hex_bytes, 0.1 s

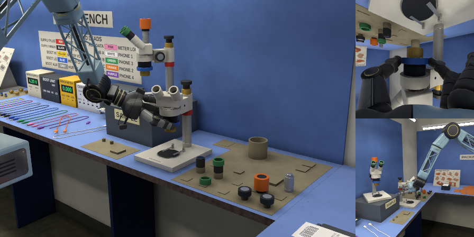R -42 448 1462, 88 47 4, -3 -3 100, 65, tips 0 -45 176, 30 124 157, 0 43 178, -30 125 157. Base. Camera 599, 0 29 96, 100 2 0

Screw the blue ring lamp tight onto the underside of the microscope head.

7FD7F98007707FB7AFADD8008008008007F380D8007EE7FB8007ED80C800800800
